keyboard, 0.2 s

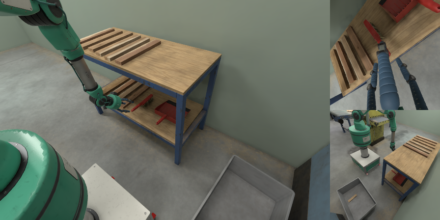R -315 825 879, 38 74 56, 82 0 -57, 76. Camera 1274, -2 71 71, 100 3 0

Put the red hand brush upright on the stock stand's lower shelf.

> a10 r20 s15
